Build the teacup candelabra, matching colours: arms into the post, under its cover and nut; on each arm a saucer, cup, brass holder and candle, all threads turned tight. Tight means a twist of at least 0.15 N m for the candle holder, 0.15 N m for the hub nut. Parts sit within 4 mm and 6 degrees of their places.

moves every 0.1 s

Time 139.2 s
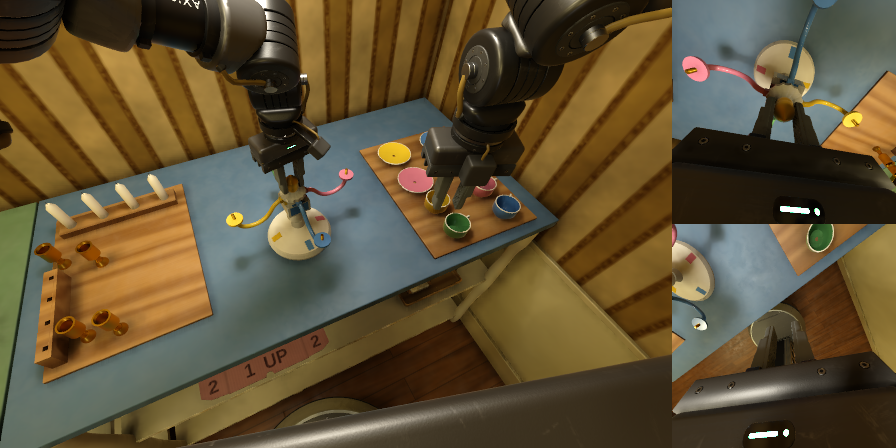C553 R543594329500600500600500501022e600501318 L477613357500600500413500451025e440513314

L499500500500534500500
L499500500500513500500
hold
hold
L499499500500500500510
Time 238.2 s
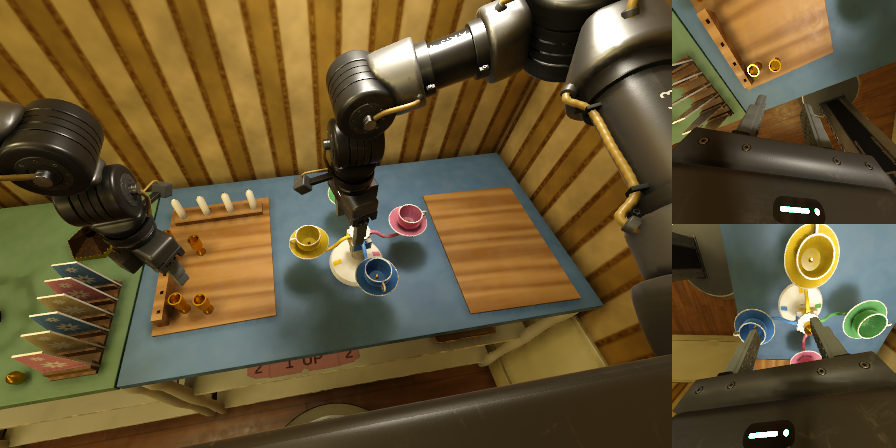C553 R508627341500600500460499592070e561530339 L422632318500600500592500462048e375527298

R545484484 L494546508500455500500
R547484483500501499500 L495547508501454500500
R546484483 L495546508501455500500e502535506
R545484484 L495545508500456500500e504535505
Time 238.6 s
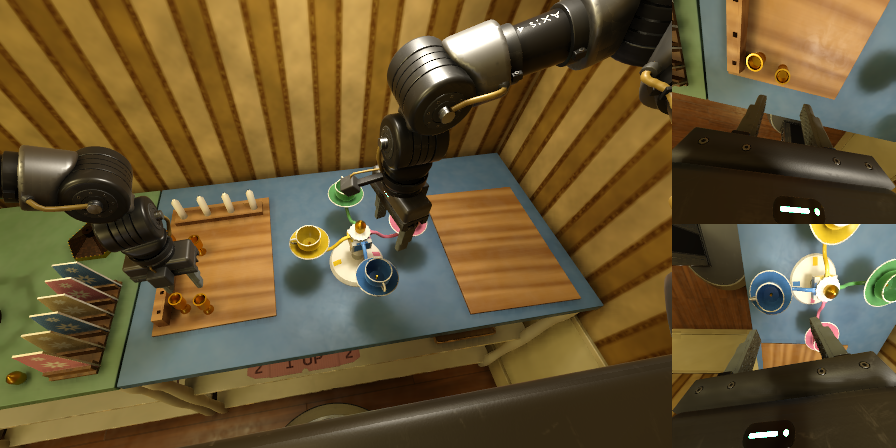C553 R528620334500600501461499592070e580525336 L420652321500600500596500527048e375544301

R545484484 L494545507500456500500
R539486486499501500500 L495539506500462500500
R530489489 L496529505501471500500
R516494494 L499515503501484500500
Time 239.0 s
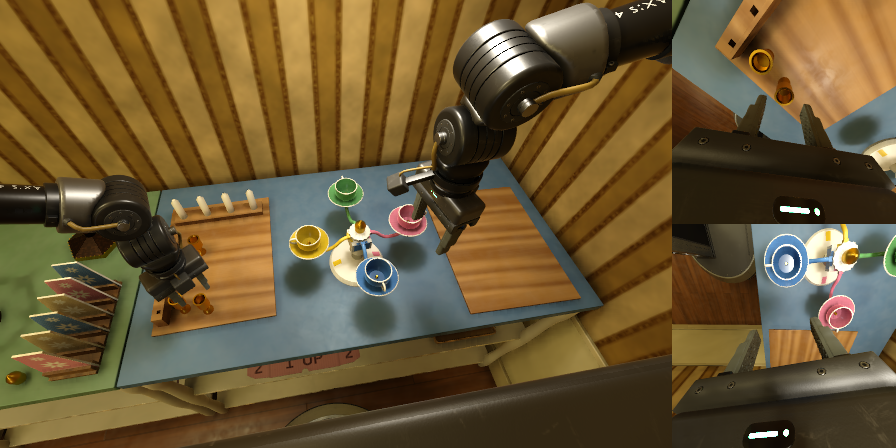C553 R542615329500600500462499592070e597521329 L418667324500600500571500570048e376558301

R506498498 L499506501
hold
hold
hold
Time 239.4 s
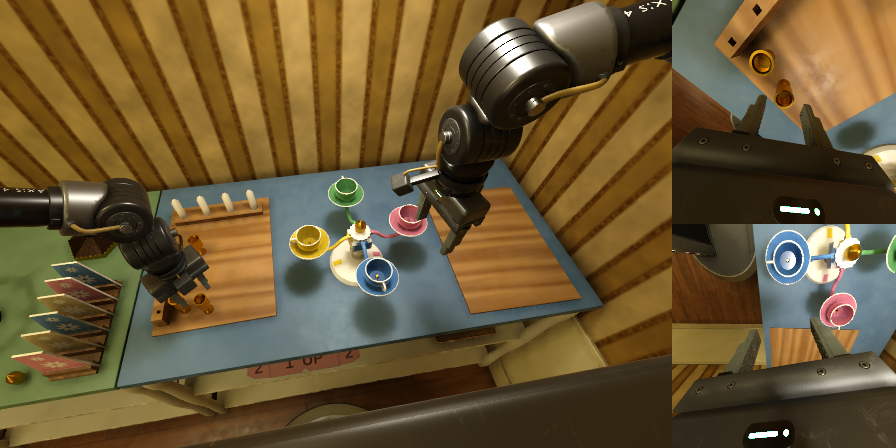C553 R543614329500600500462500592070e599521328 L418668324500600500570500571048e376559301

hold
L501498500
hold
hold
